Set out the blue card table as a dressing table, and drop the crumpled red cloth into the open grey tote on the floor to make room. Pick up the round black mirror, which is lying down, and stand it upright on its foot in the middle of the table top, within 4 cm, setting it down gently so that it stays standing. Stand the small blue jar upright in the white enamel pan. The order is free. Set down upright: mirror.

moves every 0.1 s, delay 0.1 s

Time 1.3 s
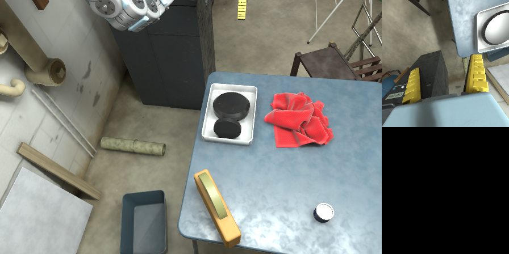C557 R528711526500600500481500402092e472654515

hold
R502501496499501499500
R507502490499502497500
R516503480497503495500e503513499
R525504468495506492500
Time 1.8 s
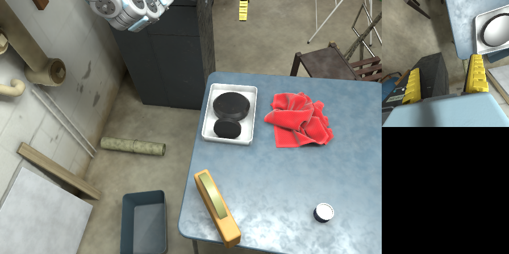C557 R530712523503600499479499402092e472655515

R530502461494508489500
R529501457494507489500
R528497455495507489500
R526493453495507490500
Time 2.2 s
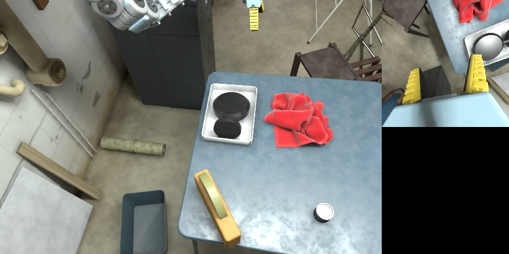C557 R543712506517598490468496405092e476661511

R522489452495507492500e507499485
R520486452496506492500
R520486451497506492500e509498482
R519487451496507493500e512500482
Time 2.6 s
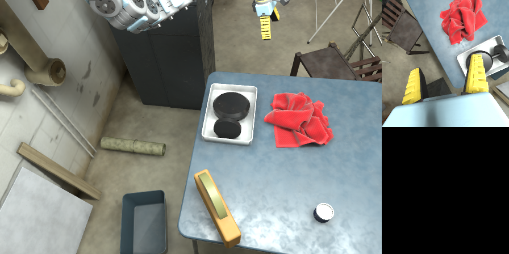C557 R553707485528594482459495409092e480662504

R521486451496507493500e515501480
R522487451497506492500e514502477
R523489451497506491500e513503476
R524489453496507491500
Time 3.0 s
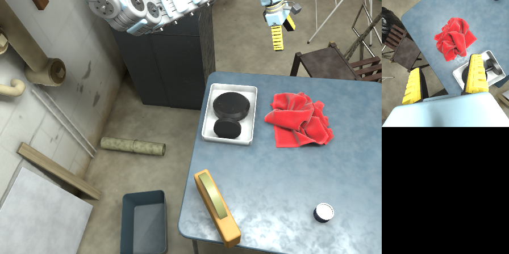C557 R563701463536590475449496414092e487662495

R522491456497506492500
R521492460497505492500
R516493470498504493500
R510495482499502496500
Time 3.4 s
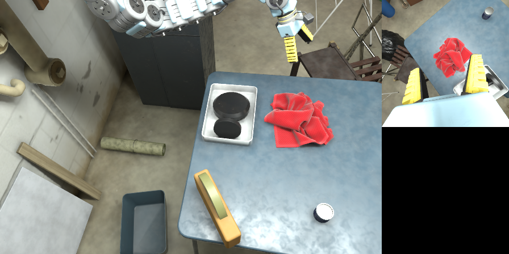C557 R572698444543584467441499419092e493664483

R505498491499501498500
hold
hold
hold
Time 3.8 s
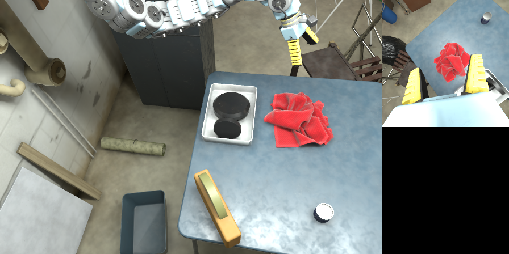C557 R574697441545583466440500420092e495664480

R501500500
R501501500
R500504500e499504501
R500509500e499508501
R500513500e500512501
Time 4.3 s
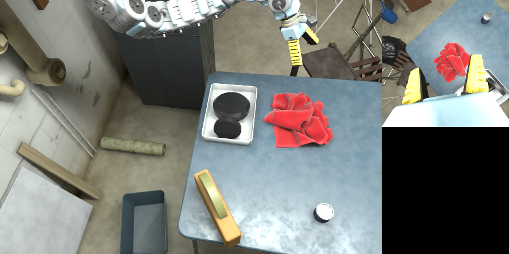C557 R574698441545583466440500420092e495665480

R500516500e500516501
R500521500e500520500
R500524500e499523500
R500524500e499522499
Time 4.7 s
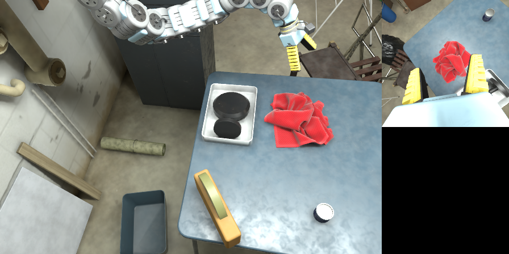C557 R574706441545583466440500420092e494672480

R500522500e499521500
R500519499e500520500
R500518500e500519500
R500518500e500518500
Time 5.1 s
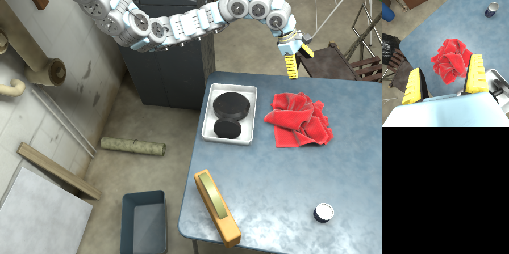C557 R574715441545583466440500420092e494682480

R500518500e500517500
R500519500e500519500
R500521500e500522500
R500518500e500519500
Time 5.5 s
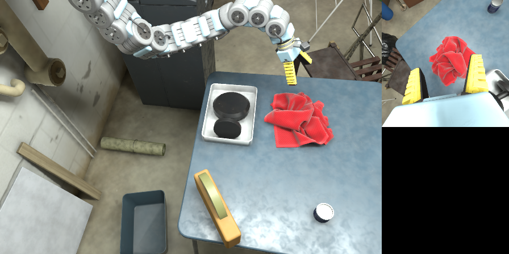C557 R574724441545583466440500420092e494690480

R500517499e500517500
R500520500e500519500
R500522500e500522500
R500518500e500520500
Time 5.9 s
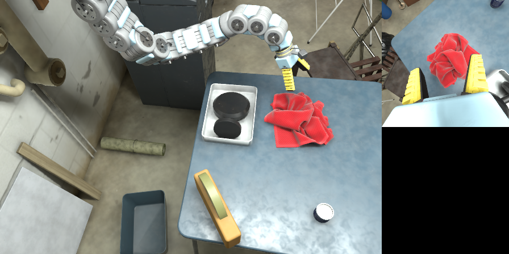C557 R574733441545583466440500420092e494699480

R500517500e500517500
R500519500e500519501
R500521500e500521500
R500519500e500519500
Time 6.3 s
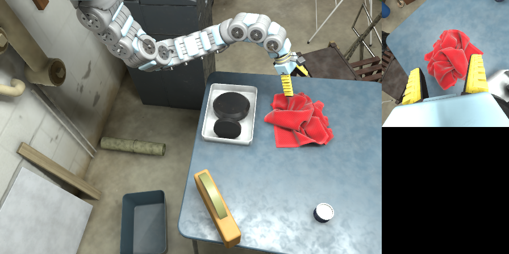C557 R574741441545583466440500420092e494707480

R500519500e500519500
R500521500e500521500
R500520500e500520499
R500519500e500520500
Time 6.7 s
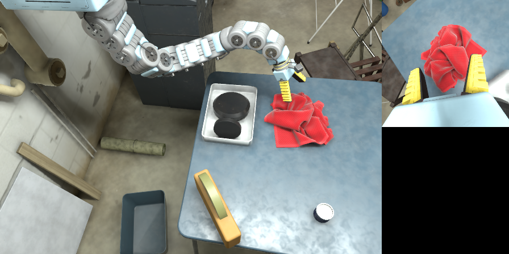C557 R574750441545583466440500420092e494716480

R500521500e500522500
R500519500e500520500
R500518500e500518500
R500517500e500518501
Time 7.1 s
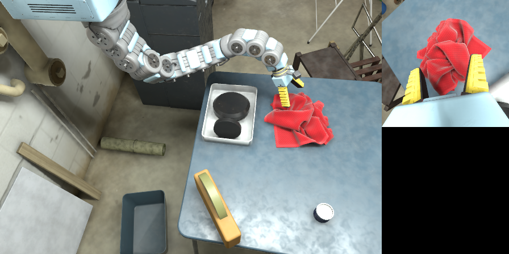C557 R574759441545583466440500420092e494725480

R500515500e501517500
R501511500e501512501
R501507501e501508501
Re500501501
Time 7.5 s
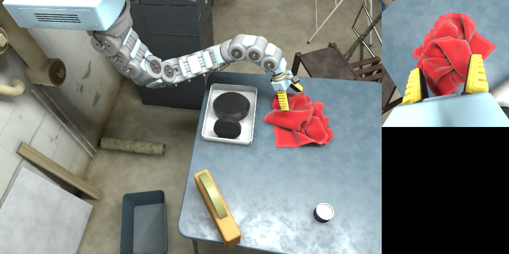C557 R574765441545583466440500420092e494732480

hold
R500500499
hold
hold
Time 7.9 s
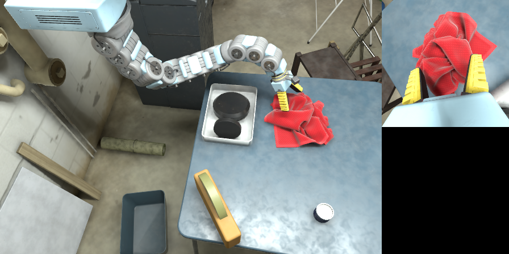C557 R575766441545583466440500420092e495732480

R503507500
R508515500
R511521497
R513525494
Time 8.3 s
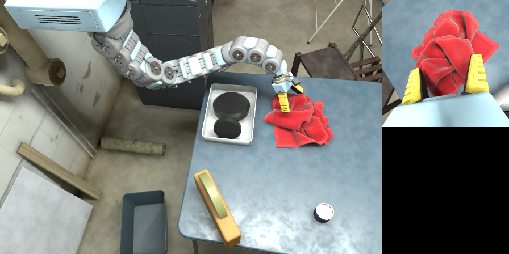C557 R576769441545583466440499420092e495734479

R514528491
R514527489
R511524491
R508520493
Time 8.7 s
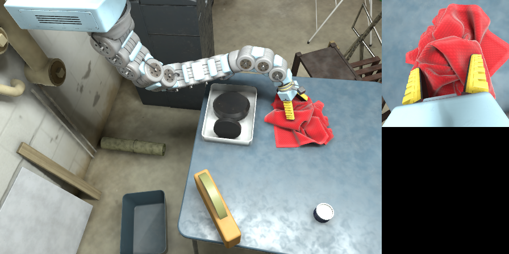C557 R583780438545583465440499420092e499738471

R506515495
R504509496
R501505498
hold
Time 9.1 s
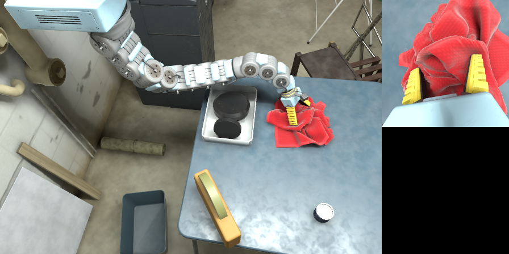C557 R586786435545582466440500420092e500740467

hold
R499503499500500501490
R499503499500500501490
R499503499499501501490
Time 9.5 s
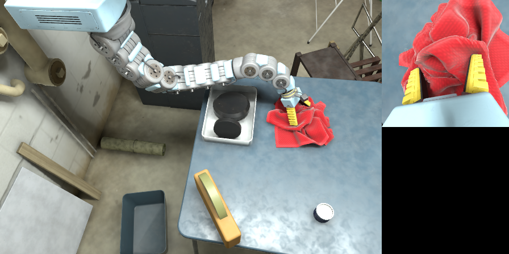C557 R586786435546583467440501420092e500741466

R498503499499501501490
R498503499499500501490
R498504498499500501490
R497504498499500501490
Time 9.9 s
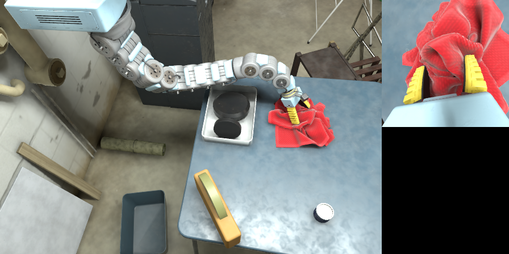C557 R586786436546582467440501420076e500740466

R497504498499501502490
R497505498499501502490
R498504498499500501490
R497504498499500501490
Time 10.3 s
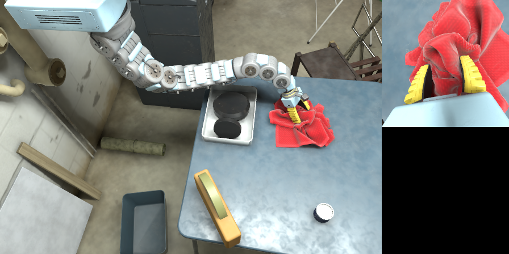C557 R587786435546583467440502420061e500740466

R497505498499500502490
R497505499499500502490
R497505499499500501490
R496505498499500501490
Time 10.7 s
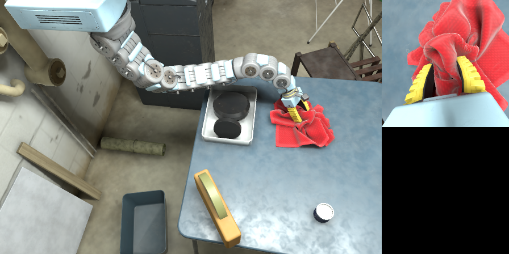C557 R587786435546583467440502420049e500740466

R496505498499500502490
R497505499499501502490
R497505499499501501490
R497505499499500501490
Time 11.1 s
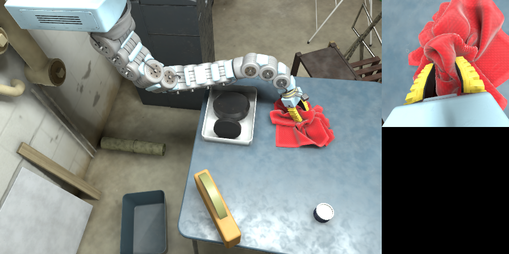C557 R587786435546582467440501420041e500740466

R497505498499500502490
R497505498499500502490
R497505499499500501490
R496505499499500501490
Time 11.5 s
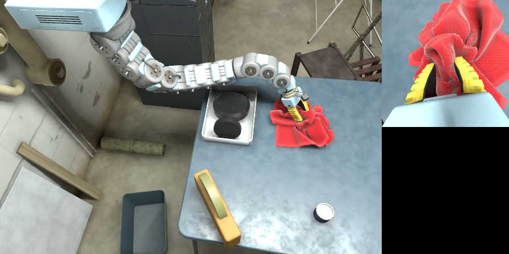C557 R587786435546582467440501420037e500740466

R496505499499500502490
R497505499499500502490
R497505499500500501490
hold
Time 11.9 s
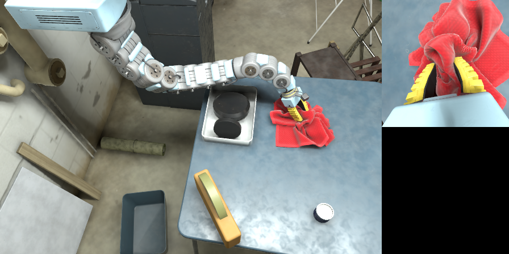C557 R587786435546582466440501420035e500740466

hold
hold
hold
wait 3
R498498498
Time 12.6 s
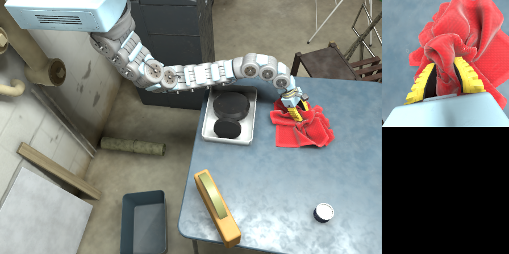C557 R587786435546582467440502420035e500741466

R499490497
R501476495
R504461494
R506452493
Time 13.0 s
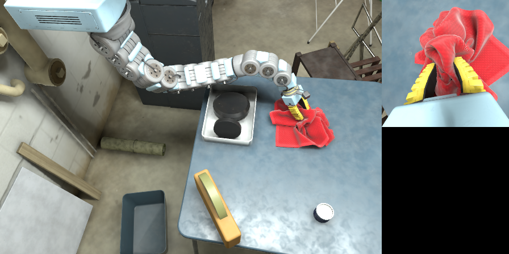C557 R586778434546583467440501420034e502738466

R506450493
R505450493
R505450492
R506448492
